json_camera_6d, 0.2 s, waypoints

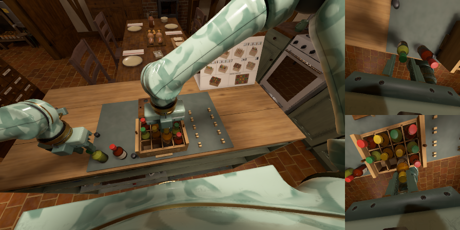R -23 47 416, 0 58 81, 99 -13 9, 20. L -322 129 429, 0 58 82, 99 -13 10, 34. Base. Camera 573, 0 -57 -82
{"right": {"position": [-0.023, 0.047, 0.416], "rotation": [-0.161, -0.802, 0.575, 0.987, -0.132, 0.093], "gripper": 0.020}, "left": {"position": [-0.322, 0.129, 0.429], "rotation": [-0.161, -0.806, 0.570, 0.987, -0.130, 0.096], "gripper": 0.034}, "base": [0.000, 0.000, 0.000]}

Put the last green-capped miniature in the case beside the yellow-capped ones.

{"right": {"position": [-0.023, 0.056, 0.428], "rotation": [-0.161, -0.802, 0.575, 0.987, -0.132, 0.093], "gripper": 0.000}, "left": {"position": [-0.321, 0.137, 0.441], "rotation": [-0.161, -0.807, 0.569, 0.987, -0.130, 0.095], "gripper": 0.034}, "base": [0.000, 0.000, 0.000]}
